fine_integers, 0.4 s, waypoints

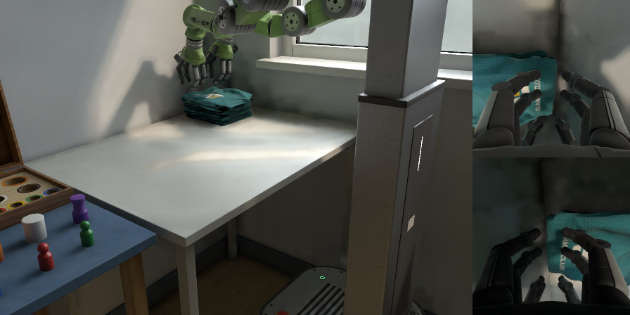R 709 -194 135, 32 13 -94, -95 -2 -32, 32, tips 18 -24 147, 18 24 147, -18 24 147, -18 -24 146. L 709 -65 138, 33 -12 -94, 94 1 33, 32, tips 18 24 146, 18 -24 147, -18 -24 146, -18 24 147. Base. Camera -484 1065 455, 61 -71 -36, -76 -65 -3
70916,-19372,13494,-20257,19531,-2059,3197,1827,-2398,14650,1842,2399,14660,-1842,2395,14652,-1843,-2401,14644,70858,-6477,13754,19946,19833,2160,3212,1822,2408,14644,1842,-2404,14656,-1842,-2420,14622,-1842,2387,14661,0,0,0

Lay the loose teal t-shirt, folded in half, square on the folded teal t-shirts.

70589,-19397,15895,-20134,19364,-2390,3199,1860,-2477,14707,1842,2364,14651,-1842,2360,14644,-1842,-2460,14664,70510,-6488,16122,19780,19639,2389,3243,1822,2459,14656,1842,-2400,14607,-1842,-2445,14614,-1842,2320,14667,-2,-2,0
